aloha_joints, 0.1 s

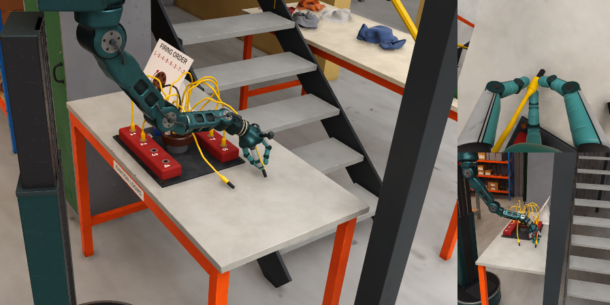R joints -28 28 51 -48 -26 -140, 625 205 906, 41 -11 -91, -88 -31 -36, 18, tips 0 -17 153, 15 9 153, -15 8 153. Torso joints 826. Base. Camera 99 -1481 1952, 20 84 -50, 98 -20 6
[-0.494, 0.489, 0.882, -0.835, -0.446, -2.436, 0.12, 0.000, -0.017, 0.153, 0.015, 0.009, 0.153, -0.015, 0.008, 0.153, 0.826, 0.000, 0.000, 0.000]

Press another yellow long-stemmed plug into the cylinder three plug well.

[-0.494, 0.491, 0.878, -0.839, -0.444, -2.432, 0.01, 0.000, -0.013, 0.152, 0.011, 0.006, 0.151, -0.010, 0.006, 0.151, 0.826, 0.000, 0.000, 0.000]
